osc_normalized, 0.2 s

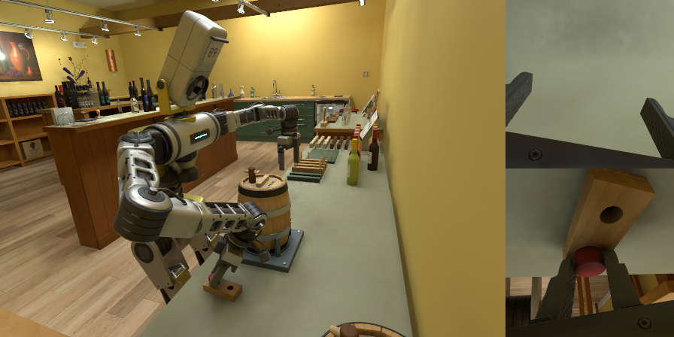R 261 -235 38, -49 -20 -85, 38 -93 0, 30. L 330 311 202, 0 0 -100, 26 97 0, 110. Base. Camera 618 -791 554, -36 88 -31, 93 37 -5

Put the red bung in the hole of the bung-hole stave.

[0.000, 0.000, 0.023, 0.000, 0.000, 0.000, 0.64, 0.000, 0.000, 0.000, 0.000, 0.000, 0.000, -1.00, 0.000, 0.000, 0.000]
